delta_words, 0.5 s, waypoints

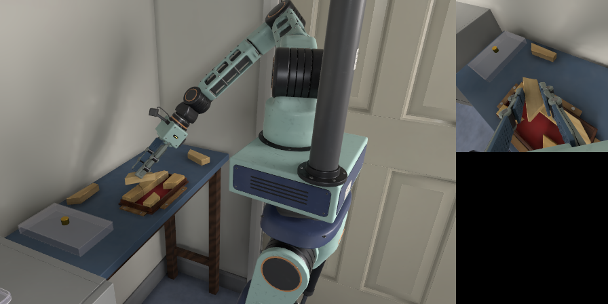R -265 527 999, -63 72 -29, -41 1 91, 33. Base. Camera 625, 1 42 91, 100 -2 0

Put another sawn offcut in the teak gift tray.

R right 48 down 6 away 2 ccw 29 close 11
